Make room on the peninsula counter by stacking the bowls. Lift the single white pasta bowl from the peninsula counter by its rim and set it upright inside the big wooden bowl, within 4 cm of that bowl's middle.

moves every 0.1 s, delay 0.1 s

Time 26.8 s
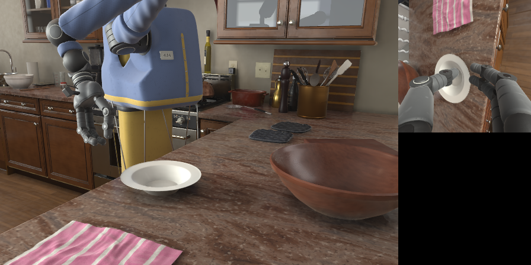C515 R429567487544579457426559532022t500476676i515521677m485521677e474431526

R503517520503491487500t500499501e416490469
R502517520503491487500e417499471
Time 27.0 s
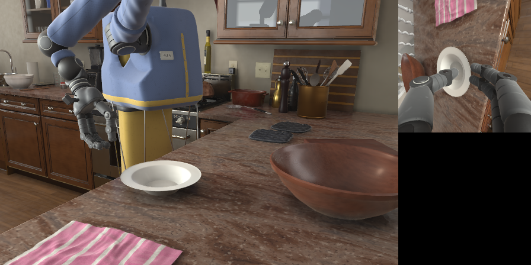C515 R430571491554575461430566529025t500475677i515522678m485522678e456428520

R501518520503491487500i500501500m500501500e419507474
R501516519503492488500e427511478
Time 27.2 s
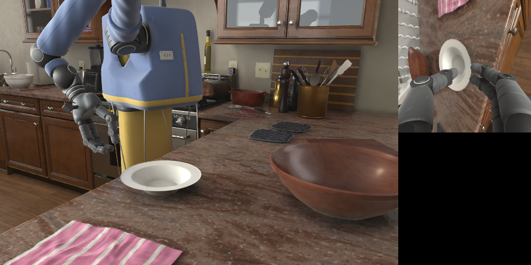C515 R432574495563569466435572525025t500475677i515523678m485523678e439428515

R500511514502494491500e445511485
R499506510502496495500e465507492
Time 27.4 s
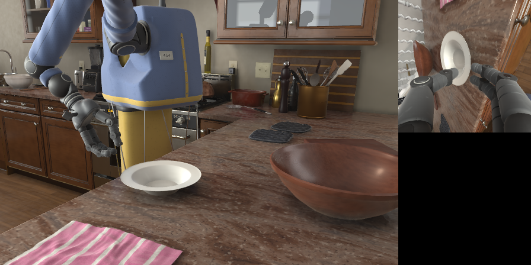C515 R432577497570565470439576523025t500475677i515523678m485523678e427429512

Re483504497
hold
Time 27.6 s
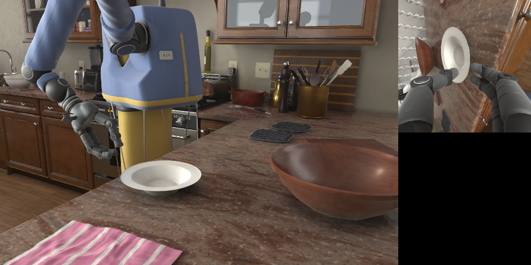C515 R432578498571564472440577523025t500475677i515523678m485523678e423430511

hold
hold
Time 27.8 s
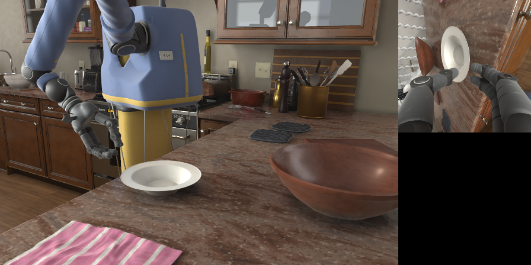C515 R432578499571564472440577523025t500475677i515523678m485523678e423429512

hold
hold
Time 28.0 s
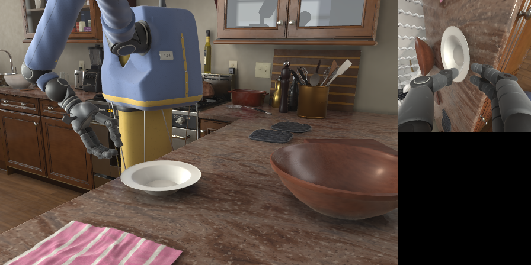C515 R432578499571564472440577524025t500475677i515523678m485523678e423430511

R500498503
hold
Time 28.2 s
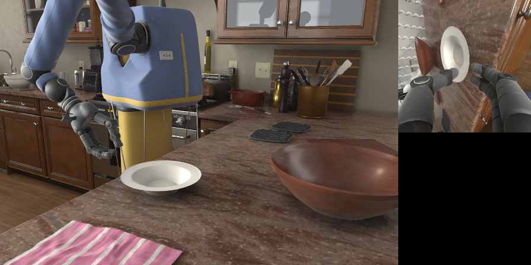C515 R432578499571564472440577524025t500475677i515523678m485523678e423430511

hold
hold
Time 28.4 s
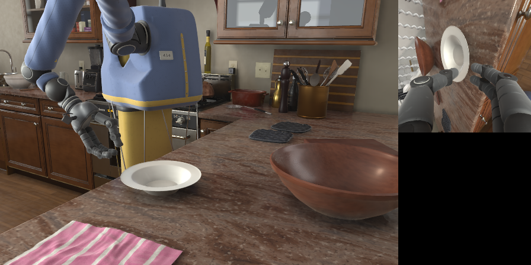C515 R432578499571564472440577524025t500475677i515523678m485523678e423429512

R502502501e493503498
R505507499e486502498
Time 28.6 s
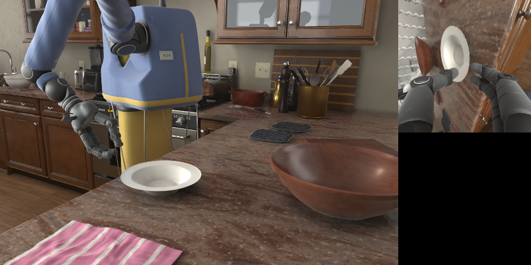C515 R432578499571564472440577524025t500475677i515523678m485523678e422429511

R509514497e474499499
R513519495e479507496
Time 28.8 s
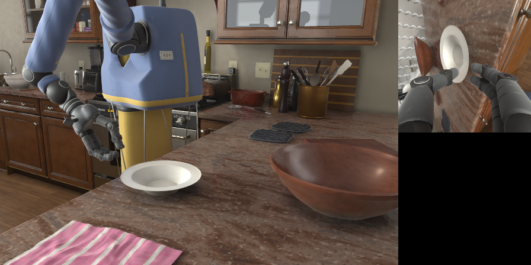C515 R434581498571564472440577524025t500475677i515523678m485523678e417429511

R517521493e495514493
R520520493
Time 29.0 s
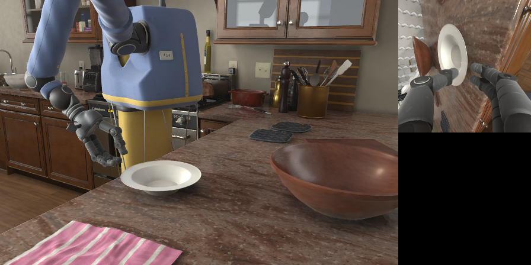C515 R437586496572564472441577523025t500475677i515523678m485523678e416431510

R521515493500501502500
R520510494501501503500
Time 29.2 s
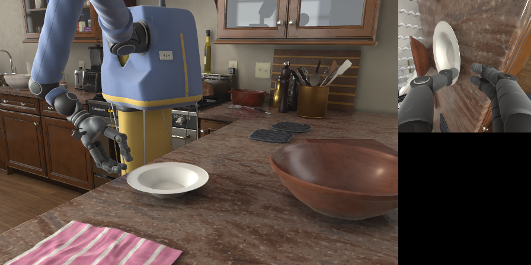C515 R442590494571565472440576524025t500475677i515523678m485523678e419434509

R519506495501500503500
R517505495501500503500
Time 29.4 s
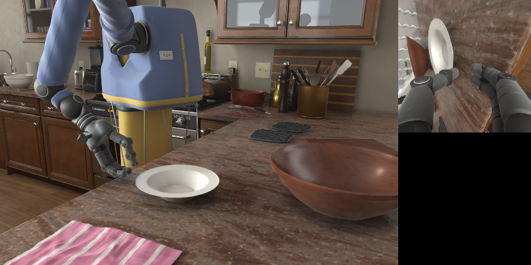C515 R446592493570566473438575525025t500475677i515523678m485523678e425434509

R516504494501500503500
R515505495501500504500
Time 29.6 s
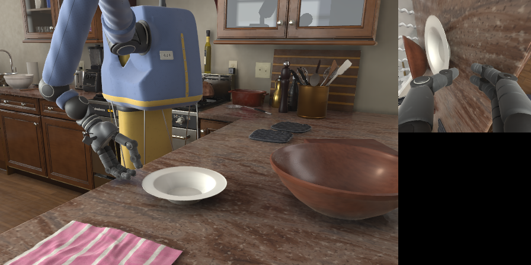C515 R450593491568568473437573525025t500475677i515523678m485523678e430434510

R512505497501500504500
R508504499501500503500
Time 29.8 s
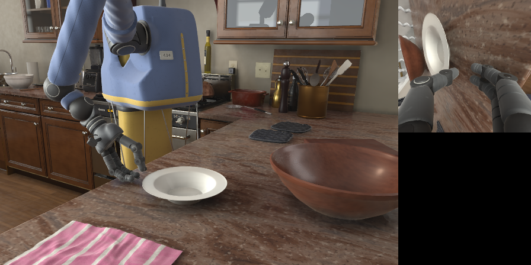C515 R452595490566570474435571526025t500475677i515523678m485523678e435434511

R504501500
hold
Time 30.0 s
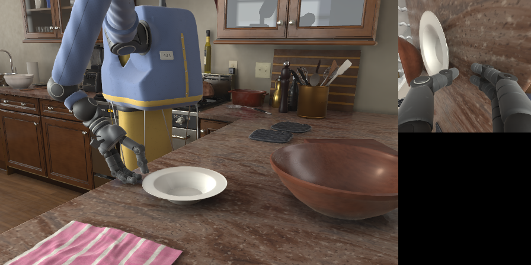C515 R453596490565571474434570526025t500475677i515523678m485523678e437434511

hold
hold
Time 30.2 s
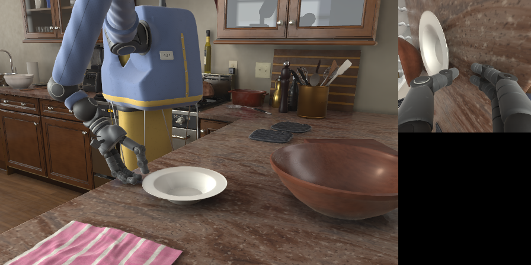C515 R453596490565571474434570526025t500475677i515523678m485523678e437434511

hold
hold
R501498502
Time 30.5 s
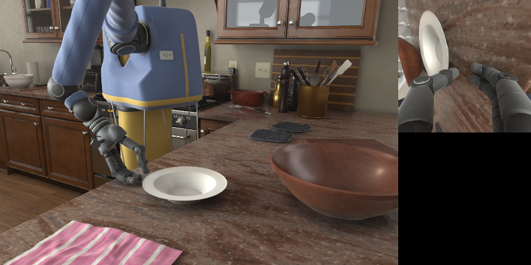C515 R453596490565571474434570526025t500475677i515523678m485523678e437434511

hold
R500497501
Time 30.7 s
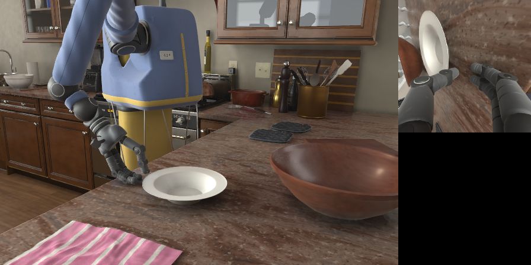C515 R454595490565571474434570526025t500475677i515523678m485523678e437434512

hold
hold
